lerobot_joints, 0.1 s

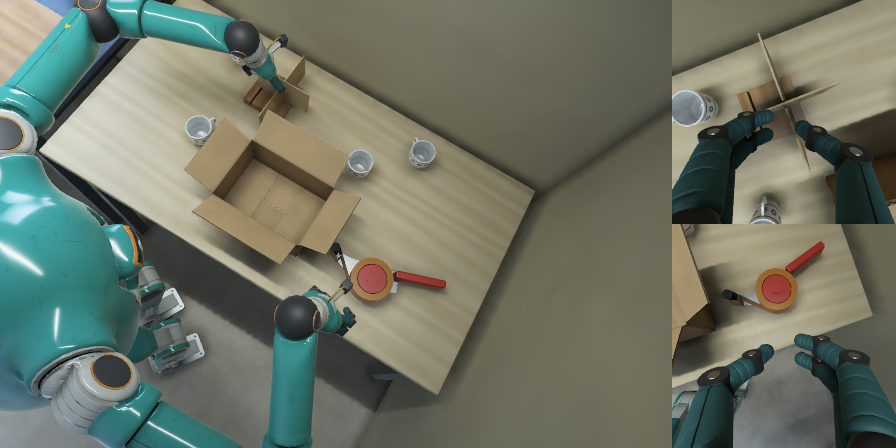R joints 57 72 -17 125 -110 99 -52, 483 -292 980, 41 0 -91, 25 -96 12, 22, tips 0 -20 146, 12 19 146, -12 19 146. L joints 84 64 -58 87 -112 81 -41, 631 300 909, 34 10 -94, 14 -99 -5, 23, tips 0 21 145, 12 -19 146, -12 -19 147. Torso joints 440. Base. Camera 322 -362 1991, 23 22 -95, 87 -47 11
{"right_j1.pos": 56.5, "right_j2.pos": 72.5, "right_j3.pos": -17.3, "right_j4.pos": 125.0, "right_j5.pos": -110.0, "right_j6.pos": 99.0, "right_j7.pos": -52.1, "right_grip.pos": 18, "right_thumb_x.pos": 0.0, "right_thumb_y.pos": -20.0, "right_thumb_z.pos": 145.6, "right_index_x.pos": 11.5, "right_index_y.pos": 19.3, "right_index_z.pos": 146.3, "right_middle_x.pos": -11.5, "right_middle_y.pos": 19.3, "right_middle_z.pos": 146.3, "left_j1.pos": 83.5, "left_j2.pos": 63.7, "left_j3.pos": -57.6, "left_j4.pos": 86.6, "left_j5.pos": -111.9, "left_j6.pos": 81.1, "left_j7.pos": -41.1, "left_grip.pos": 18, "left_thumb_x.pos": 0.0, "left_thumb_y.pos": 20.8, "left_thumb_z.pos": 145.0, "left_index_x.pos": 11.5, "left_index_y.pos": -19.1, "left_index_z.pos": 146.1, "left_middle_x.pos": -11.5, "left_middle_y.pos": -19.4, "left_middle_z.pos": 146.6, "t1.pos": 439.8, "forward.pos": 0.0, "left.pos": 0.0, "turn_left.pos": 0.0}

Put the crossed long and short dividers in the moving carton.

{"right_j1.pos": 56.5, "right_j2.pos": 72.5, "right_j3.pos": -17.3, "right_j4.pos": 125.0, "right_j5.pos": -110.0, "right_j6.pos": 99.0, "right_j7.pos": -52.1, "right_grip.pos": 18, "right_thumb_x.pos": 0.0, "right_thumb_y.pos": -20.3, "right_thumb_z.pos": 145.7, "right_index_x.pos": 11.5, "right_index_y.pos": 19.5, "right_index_z.pos": 146.2, "right_middle_x.pos": -11.5, "right_middle_y.pos": 19.5, "right_middle_z.pos": 146.2, "left_j1.pos": 85.4, "left_j2.pos": 60.2, "left_j3.pos": -58.7, "left_j4.pos": 86.5, "left_j5.pos": -115.8, "left_j6.pos": 87.3, "left_j7.pos": -24.1, "left_grip.pos": 18, "left_thumb_x.pos": 0.0, "left_thumb_y.pos": 20.9, "left_thumb_z.pos": 145.0, "left_index_x.pos": 11.5, "left_index_y.pos": -19.2, "left_index_z.pos": 146.0, "left_middle_x.pos": -11.5, "left_middle_y.pos": -19.0, "left_middle_z.pos": 146.0, "t1.pos": 439.8, "forward.pos": 0.1, "left.pos": -0.2, "turn_left.pos": 0.0}
